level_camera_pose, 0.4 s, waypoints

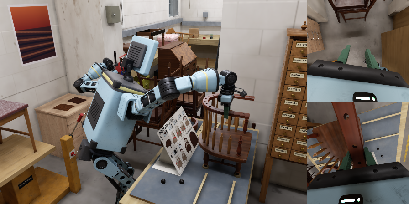R 383 581 1177, 7 100 -2, -44 1 -90, 37. L -360 690 2139, 25 94 25, 71 0 -70, 46. Base. Camera 1755, -1 39 92, 100 2 0
R596645544507600498456501410037 L410673785525594525571500430046 B500500500

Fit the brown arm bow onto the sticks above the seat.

R596665544507600499456503410027
